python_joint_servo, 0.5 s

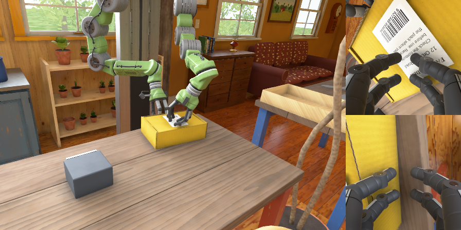R joints -43 -39 31 104 133 90 19, 362 -54 37, 49 -1 -87, -87 1 -49, 19, tips 19 -17 147, 18 18 147, -18 17 147, -18 -14 146. L joints -20 23 40 28 69 -127 -70, 508 -63 101, -32 -31 -90, 66 60 -44, 11, tips 18 17 148, 18 -10 146, -18 -10 146, -18 18 148. Torso joints 752. Base. Camera 1301 -527 538, -79 45 -41, 47 88 7
right.servo_j([-0.755, -0.684, 0.548, 1.824, 2.314, 1.567, 0.331])
right.gripper.move(0.019)
right.move_thumb(0.019, -0.017, 0.147)
right.move_index(0.018, 0.018, 0.147)
right.move_middle(-0.018, 0.017, 0.147)
right.move_ring(-0.018, -0.014, 0.146)
left.servo_j([-0.345, 0.402, 0.701, 0.483, 1.212, -2.224, -1.214])
left.gripper.move(0.011)
left.move_thumb(0.018, 0.017, 0.148)
left.move_index(0.018, -0.010, 0.146)
left.move_middle(-0.018, -0.010, 0.146)
left.move_ring(-0.018, 0.018, 0.148)
torso.move(0.752)
base.move(0.000, 0.000, 0.000)

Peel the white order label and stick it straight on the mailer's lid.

right.servo_j([-0.747, -0.679, 0.550, 1.819, 2.319, 1.565, 0.324])
right.move_middle(-0.018, 0.016, 0.146)
right.move_ring(-0.018, -0.020, 0.147)
left.servo_j([-0.385, 0.067, 0.963, 0.610, 1.277, -2.302, -1.101])
left.gripper.move(0.000)
left.move_thumb(0.019, 0.011, 0.147)
left.move_index(0.018, -0.011, 0.146)
left.move_middle(-0.018, -0.011, 0.146)
left.move_ring(-0.018, 0.011, 0.147)
